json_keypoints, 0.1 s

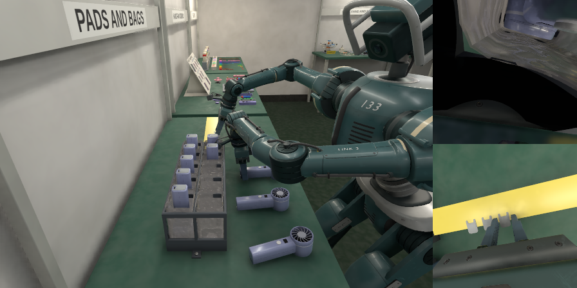R 464 -445 872, 34 -3 -94, -8 -100 0, 28. L 389 -160 823, -14 1 -99, -9 -100 0, 52. Base. Camera 541 641 1351, -6 -89 -45, -100 7 -2
{"right": {"points": [423.5, -441.7, 985.5, 465.8, -421.4, 872.5, 461.8, -468.9, 872.5]}, "left": {"points": [406.2, -161.6, 942.1, 386.0, -196.2, 823.4, 392.6, -124.2, 823.3]}, "base": [0.0, 0.0, 0.000]}

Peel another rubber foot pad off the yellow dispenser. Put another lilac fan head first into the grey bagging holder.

{"right": {"points": [423.5, -441.8, 985.5, 465.4, -427.5, 872.5, 462.4, -463.0, 872.5]}, "left": {"points": [406.3, -161.6, 942.1, 387.5, -180.4, 823.3, 391.2, -140.2, 823.3]}, "base": [0.1, -0.1, 0.000]}
